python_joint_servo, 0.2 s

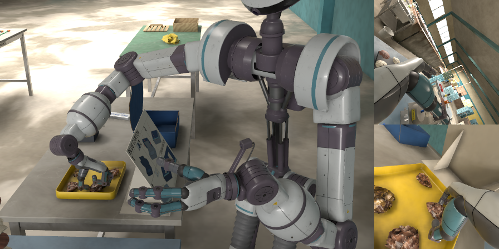R joints 15 76 -36 93 93 -91 -147, 339 -599 8, 5 -3 -100, -90 43 -6, 28, tips 24 25 134, 24 93 137, 9 54 83. L joints 17 13 -3 130 38 -46 84, 633 91 452, 41 -91 11, -91 -40 8, 119, tips 21 13 152, 30 -130 154, 6 -130 154. Torso joints 564. Base. Camera 1191 737 942, -67 -64 -39, -69 73 -1
right.servo_j([0.265, 1.327, -0.627, 1.616, 1.618, -1.590, -2.559])
right.gripper.move(0.028)
right.move_thumb(0.024, 0.025, 0.134)
right.move_index(0.024, 0.093, 0.137)
right.move_middle(0.009, 0.054, 0.083)
left.servo_j([0.295, 0.219, -0.049, 2.261, 0.671, -0.805, 1.469])
left.gripper.move(0.119)
left.move_thumb(0.021, 0.013, 0.152)
left.move_index(0.030, -0.130, 0.154)
left.move_middle(0.006, -0.130, 0.154)
torso.move(0.564)
base.move(0.000, 0.000, 0.000)

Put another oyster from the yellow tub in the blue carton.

right.servo_j([0.260, 1.337, -0.624, 1.628, 1.624, -1.582, -2.557])
right.gripper.move(0.013)
right.move_thumb(0.025, 0.032, 0.132)
right.move_index(0.025, 0.087, 0.137)
right.move_middle(0.009, 0.054, 0.081)
